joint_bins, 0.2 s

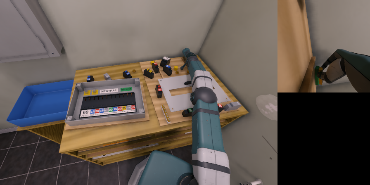R joints -16 74 32 -2 -43, 933 240 39, 75 -21 -63, 55 72 42, 1, tips 16 34 124, 16 57 124, 7 44 65. Torso joints 473. Base. Head 29 53. Camera 6 209 597, 53 29 -79, 48 -88 0

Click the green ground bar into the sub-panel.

128 127 130 127 128 0 128 128 128 128 128 128 128 128 128 128 128 128 128 128 128
